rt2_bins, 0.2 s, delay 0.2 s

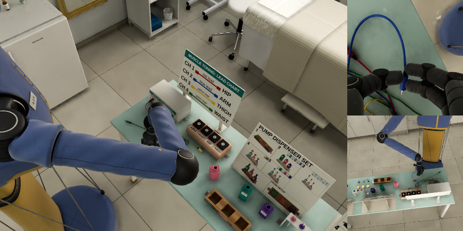R 606 -60 858, 6 7 -100, -96 28 -4, 2, tips 0 -14 158, 15 9 160, -15 12 160. Base. Camera 344 -920 2337, 24 55 -80, 92 -39 0

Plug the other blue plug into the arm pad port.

0 137 140 141 148 126 85 255 128 127 129 128 129 128 128 129 128 128 128 128
